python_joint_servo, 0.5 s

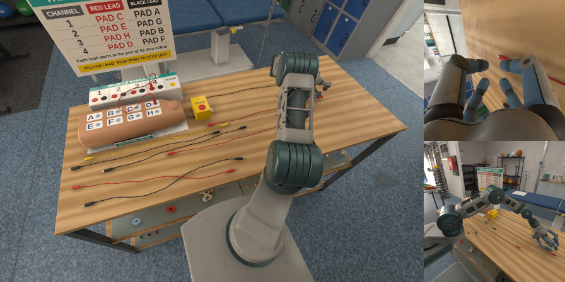R joints 50 -24 60 71 47 13 -97, 563 -587 872, 0 -80 -60, 70 43 -57, 36, tips 0 -27 157, 27 0 158, 0 27 157, -27 0 157. Torso joints 566. Base. Head -18 56. Camera 9 142 1526, 53 -18 -83, -31 -95 0
arm.servo_j([0.865, -0.413, 1.050, 1.246, 0.827, 0.222, -1.701])
arm.gripper.move(0.036)
arm.move_thumb(0.000, -0.027, 0.157)
arm.move_index(0.027, 0.000, 0.158)
arm.move_middle(0.000, 0.027, 0.157)
arm.move_ring(-0.027, 0.000, 0.157)
torso.move(0.566)
base.move(0.000, 0.000, 0.000)
head.move(-0.316, 0.974)

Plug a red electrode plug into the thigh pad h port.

arm.servo_j([0.941, -0.458, 1.097, 1.239, 0.798, 0.178, -1.685])
arm.gripper.move(0.035)
arm.move_index(0.027, 0.000, 0.157)
head.move(-0.314, 0.974)
